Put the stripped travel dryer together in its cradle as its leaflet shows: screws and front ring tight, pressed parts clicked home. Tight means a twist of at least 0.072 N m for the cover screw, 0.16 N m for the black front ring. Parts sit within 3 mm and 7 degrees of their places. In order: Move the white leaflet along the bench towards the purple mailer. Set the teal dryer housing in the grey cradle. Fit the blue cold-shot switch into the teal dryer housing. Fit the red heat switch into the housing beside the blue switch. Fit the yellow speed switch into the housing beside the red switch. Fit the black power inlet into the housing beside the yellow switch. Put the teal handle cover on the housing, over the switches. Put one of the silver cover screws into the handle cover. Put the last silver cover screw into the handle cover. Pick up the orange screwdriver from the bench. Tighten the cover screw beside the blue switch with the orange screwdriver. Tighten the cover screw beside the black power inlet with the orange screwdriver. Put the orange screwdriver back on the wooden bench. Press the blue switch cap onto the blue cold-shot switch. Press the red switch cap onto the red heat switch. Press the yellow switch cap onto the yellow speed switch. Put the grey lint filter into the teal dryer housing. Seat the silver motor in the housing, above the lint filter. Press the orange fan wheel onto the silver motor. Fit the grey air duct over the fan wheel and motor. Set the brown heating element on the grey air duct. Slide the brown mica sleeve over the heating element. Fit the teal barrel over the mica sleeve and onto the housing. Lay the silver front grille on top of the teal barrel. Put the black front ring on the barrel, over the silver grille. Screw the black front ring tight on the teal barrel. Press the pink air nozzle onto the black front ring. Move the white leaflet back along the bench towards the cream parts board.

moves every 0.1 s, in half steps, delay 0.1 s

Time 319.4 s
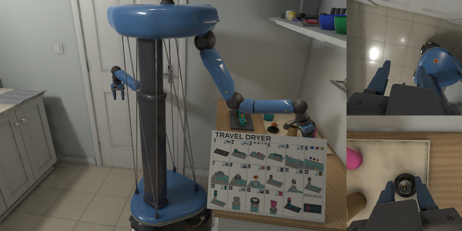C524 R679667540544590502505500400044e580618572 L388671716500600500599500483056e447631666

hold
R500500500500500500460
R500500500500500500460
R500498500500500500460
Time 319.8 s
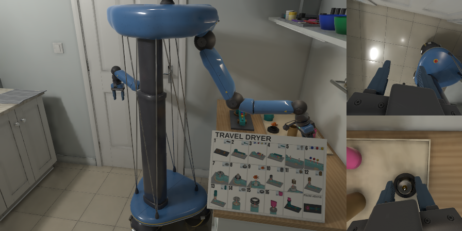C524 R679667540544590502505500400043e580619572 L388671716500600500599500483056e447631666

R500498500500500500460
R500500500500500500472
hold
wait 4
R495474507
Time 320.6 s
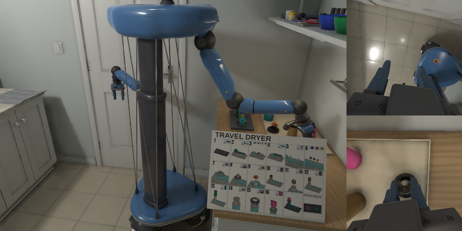C524 R679667540544590502505500400026e580618572 L388671716500600500599500483056e447631666

R487446518
R474430543500496500500
R458426569500492500500
R447428587498488498500
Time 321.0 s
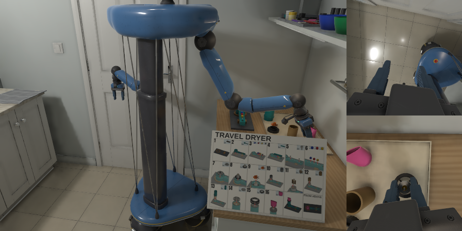C524 R676657545544590502505500400026e578620574 L388671716500600501599500483056e447631666

R441436596498484498500
R437452602498480498500
R434466607498478498500
R431478611498474498500
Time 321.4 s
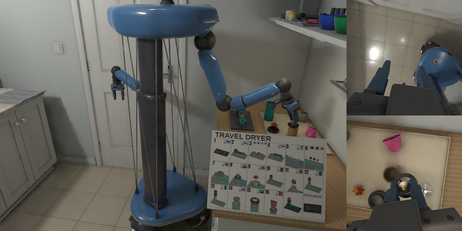C524 R661643568546589506518497402026e564627585 L388671716500600500599500483056e447631666

R431486615498472498500
R431492615499472496500
R429498615499472496500
R429502615499472496500
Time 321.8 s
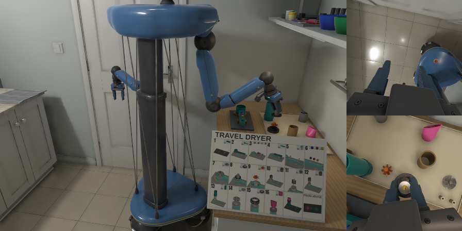C524 R648640590546588512535495407026e553630590 L388671716500600500599500483056e447631666

R431506613499472496500
R431510613501474496500
R429512613501476496500
R429514613501478496500
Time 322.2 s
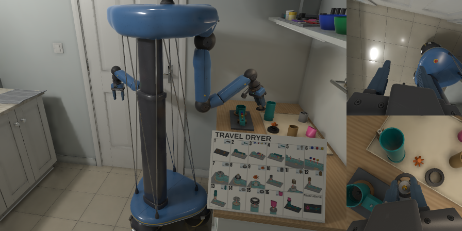C524 R630642618546586521554491416026e535632591 L388671716500600500599500483056e447631666

R431518609501480496500
R439518596500484498500
R450520578502488498500
R468526552502492498500
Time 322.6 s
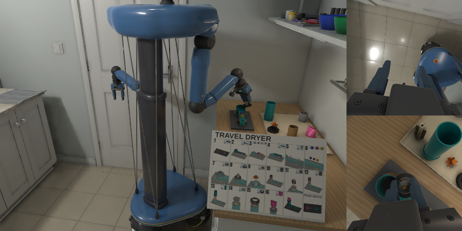C524 R616645640545585526564489424026e529631586 L387671716500600500599500483056e447631666

R481528530
R492518513
hold
hold
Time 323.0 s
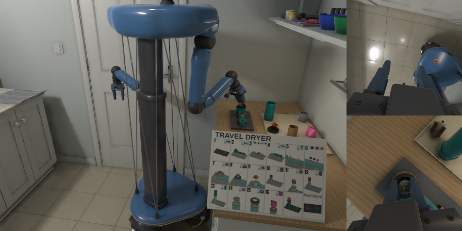C524 R613650645545585527566489426026e528631584 L388671716500600500599500483056e447631666

R500496498512504504500
R499492496523510507500
R499492494527512506500
R499498494525512506500
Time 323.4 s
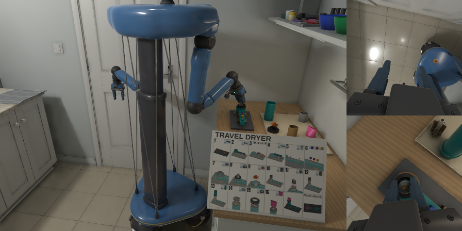C524 R613649645544584533563498423026e526631584 L388671716500600500599500483056e447631666

R501504496516508502500
R500506498
R498504500
R498502498
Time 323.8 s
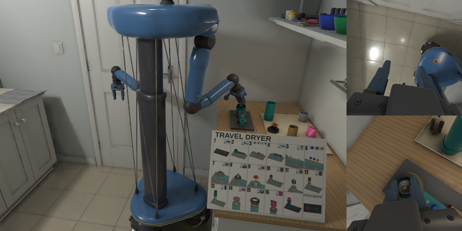C524 R613650644544580541559509420026e522630582 L387671716500600500599500483056e447631666

R499500496
R497500495
hold
R498500498
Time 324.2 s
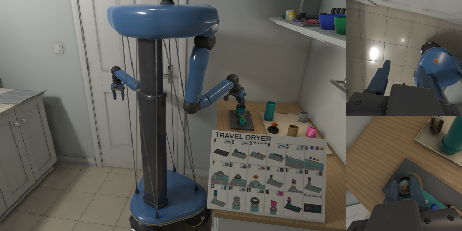C524 R612650644544580541559508420026e521630582 L388671716500600500599500483056e447631666

hold
hold
R501500504493488503500
R503500510487476504500
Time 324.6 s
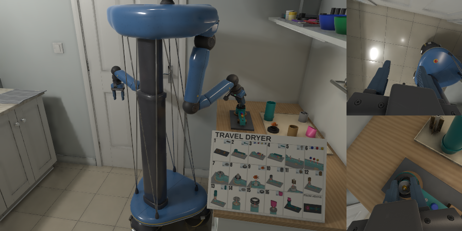C524 R612650643544580541559508420026e521630582 L388671716500600500599500483056e447631666

R503504508
R502508502498494500500
R498506498
R497504495500500500500 L498500500
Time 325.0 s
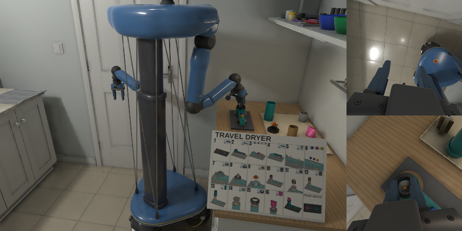C524 R612651645538583541568505427026e524630584 L388671716500600500599500483056e447631666

R499504496
R500506500498500502500
R501508504485500508500
R503508507476500513500
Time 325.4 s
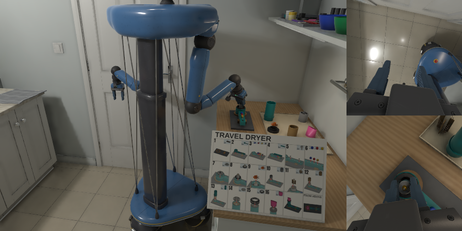C524 R612653644537584539568504426026e527631585 L387671716500600500599500483056e447631666

R503504505482500510500
hold
hold
hold
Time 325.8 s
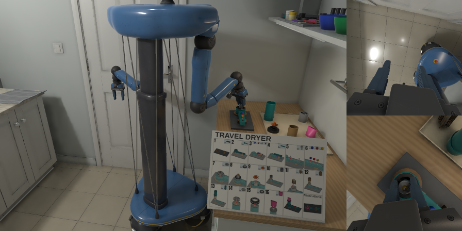C524 R613654645532590530567500426026e532631588 L388671716500600500599500483056e447631666

R498498500
R500500500
R500510500
R500520500
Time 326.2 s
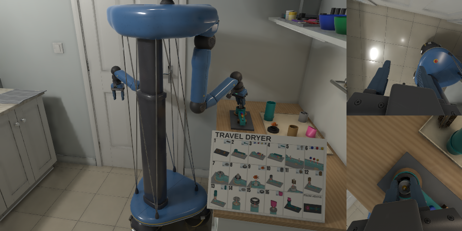C524 R613654645533590530567500426026e531631587 L387671716500600500599500483056e447631666

R500524500
R498522500
R498516498
R500510500500500500510
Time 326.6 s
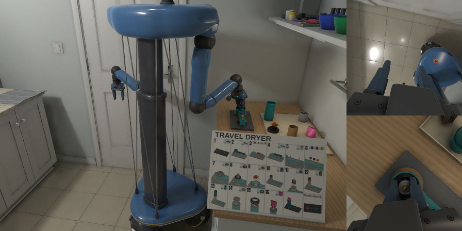C524 R612659645532590530567500426026e530631586 L387671716500600500599500483056e447631666

R500504500500500500505
hold
hold
hold
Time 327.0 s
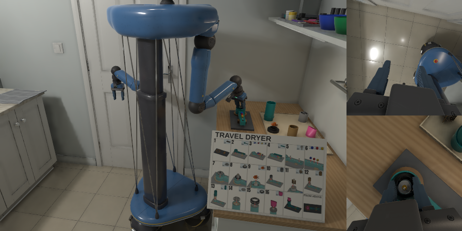C524 R612660645533590530567500426033e529631586 L387671716500600500599500483056e447631666

hold
hold
hold
R500478500
R502456498
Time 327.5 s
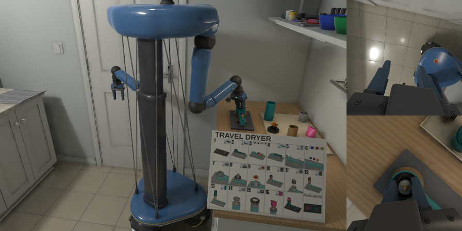C524 R612658645533590530567500426031e530631587 L387671716500600500599500483056e447631666

R511440492500502500500
R525432483500506500500
R550432465500514502500
R573438444498524502500
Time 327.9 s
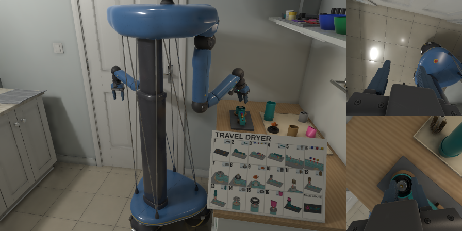C524 R618644641534590528563500423031e538632592 L387671716500600500599500483056e447631666

R589444432498536502500
R596452425497546504500
R596468421497556506500
R595490419497562508500
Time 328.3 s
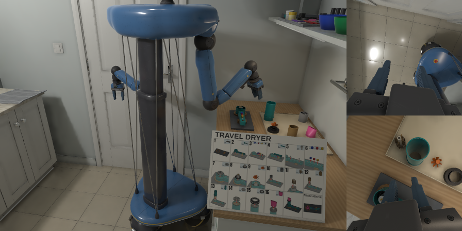C524 R638634625539591515534501406031e556630597 L387671716500600500599500483056e447631666

R586526426499560510500
R572562436498552512500
R556588448499540510500
R543600458499528508500
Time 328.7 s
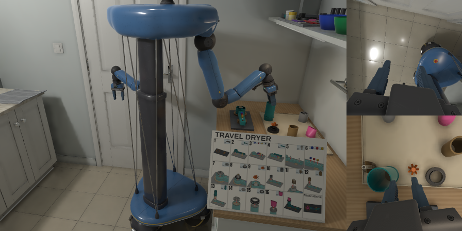C524 R655645611533594500496501400031e566627597 L387671716500600500599500483056e447631666

R526596472499518506500
R516580484498510502500
R507556493
R500536498
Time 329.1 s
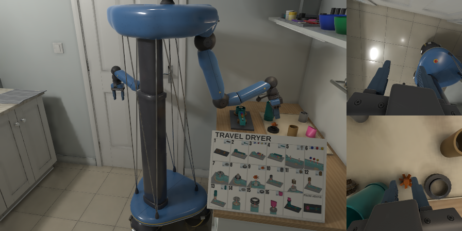C524 R659662606530595496488500401031e565627596 L387671716500600500599500483056e447631666

R498518500
hold
hold
R500510500
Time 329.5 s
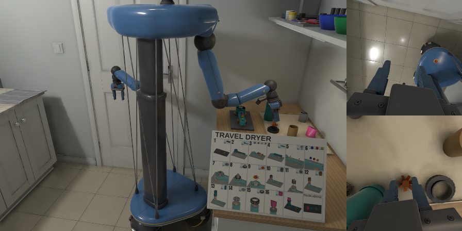C524 R659664606531595496488500401031e565627596 L387671716500600500599500483056e447631666

R500520500
R498522500
R498520500
R500514500
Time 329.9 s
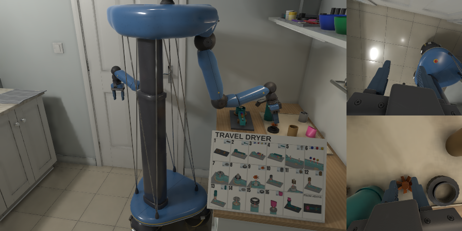C524 R659669606531595496488500401031e563628596 L387671716500600500599500483056e447631666

R500508500
R500504500
hold
hold
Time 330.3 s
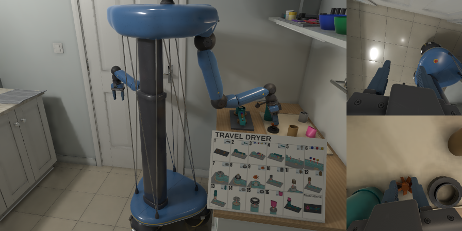C524 R659670606531595496488500401031e563628596 L387671716500600500599500483056e447631666

R500498500500500500470
hold
hold
hold
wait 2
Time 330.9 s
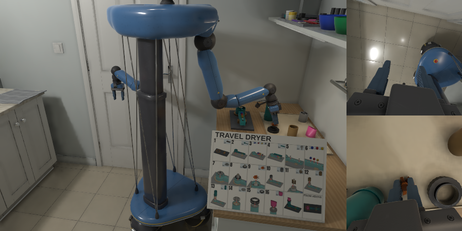C524 R659670606531595496488500401015e563628596 L387671716500600500599500483056e447631666

hold
hold
R500480500
R500456500
R497428504
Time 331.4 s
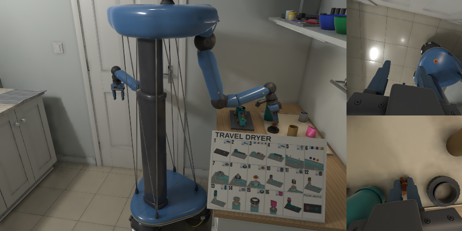C524 R659667606531595496488500401015e564628596 L387671716500600500599500483056e447631666

R493406509500496498500
R481392521501490494500
R469388534501484490500
R459398547502476488500
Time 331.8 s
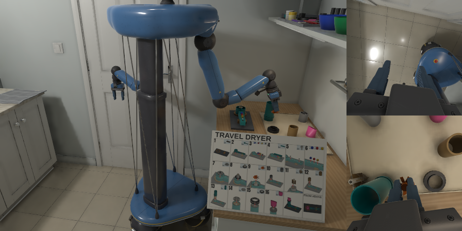C524 R655642611536593499495501400015e566627597 L388671716500600500599500483056e447631666

R449418555502466488500
R434454565499454492500
R420488575499446496500
R410518578498442502500
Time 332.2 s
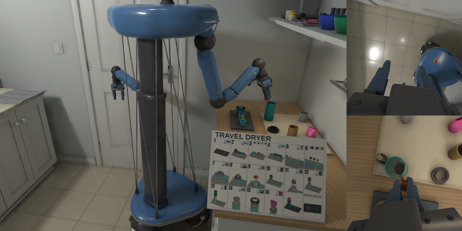C524 R641631625541591511527500404015e559629599 L387671716500600500599500483056e447631666

R404538575495444507500
R405548571494450511500
R410550564494458511500
R426550552495470509500
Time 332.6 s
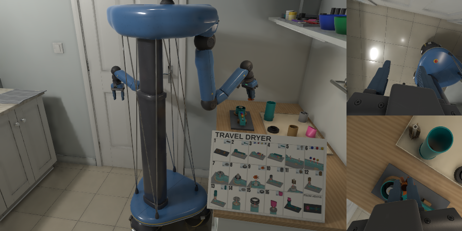C524 R621640640529594520560499420015e546631596 L387671716500600500599500483056e447631666

R446546537497482508500
R469538520499490506500
R487528508
R495514503
